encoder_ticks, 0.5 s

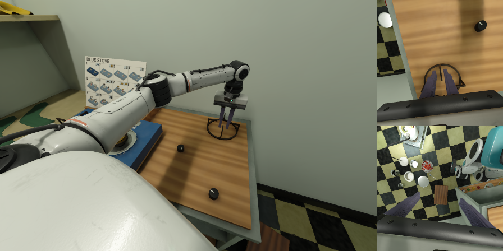R joints 114 103 -83 141 -69 113 -139, 220 -381 211, 0 0 -100, 0 100 0, 128. L joints 86 25 -80 56 82 -95 53, 605 224 109, -1 1 -100, -38 92 1, 24. Torso joints 361. Base. Head 40 41. Camera 134 54 517, 57 48 -66, 64 -76 0
3343,3221,1101,3647,1261,3332,471,128,3022,2336,1137,2687,2981,968,2649,24,361,0,0,2048,2504,2517

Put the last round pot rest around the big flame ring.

3343,3221,1101,3647,1261,3332,471,128,3015,2338,1137,2693,2977,978,2651,24,361,0,0,2048,2504,2517
